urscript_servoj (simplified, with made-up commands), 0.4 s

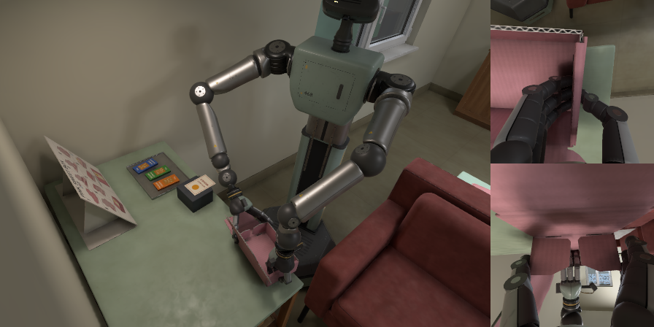R joints 65 40 -118 91 7 2 -27, 539 -31 822, 34 75 -57, -92 40 -1, 126, tips 0 -74 145, 23 85 141, 0 84 142, -23 84 142. L joints 81 8 -124 49 -58 16 20, 634 141 808, -2 1 -100, 48 88 0, 4, tips 0 15 144, 23 -7 145, 0 -6 145, -23 -6 145. Torso joints 813. Base. Camera 1218 288 1824, -66 -37 -65, -53 84 7
right: servoj([1.1425, 0.6960, -2.0680, 1.5960, 0.1136, 0.0401, -0.4680])
right: rq_move(0)
right: set_thumb([0.000, -0.074, 0.145])
right: set_index([0.023, 0.085, 0.141])
right: set_middle([0.000, 0.084, 0.142])
right: set_ring([-0.023, 0.084, 0.142])
left: servoj([1.4206, 0.1315, -2.1651, 0.8556, -1.0073, 0.2714, 0.3476])
left: rq_move(248)
left: set_thumb([0.000, 0.015, 0.144])
left: set_index([0.023, -0.007, 0.145])
left: set_middle([0.000, -0.006, 0.145])
left: set_ring([-0.023, -0.006, 0.145])
set_torso([0.813])
set_base([0.000, 0.000, 0.0000])

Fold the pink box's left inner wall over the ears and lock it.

right: servoj([1.1425, 0.6915, -2.0682, 1.5896, 0.1114, 0.0468, -0.4683])
right: set_thumb([0.000, -0.072, 0.147])
right: set_index([0.023, 0.085, 0.142])
right: set_ring([-0.023, 0.081, 0.144])
left: servoj([1.4028, 0.1033, -2.1821, 0.8388, -1.0018, 0.2315, 0.3598])
left: rq_move(255)
left: set_thumb([0.000, -0.009, 0.131])
left: set_index([0.023, 0.003, 0.140])
left: set_middle([0.000, 0.006, 0.140])
left: set_ring([-0.023, 0.006, 0.140])
set_base([0.000, 0.000, -0.0004])
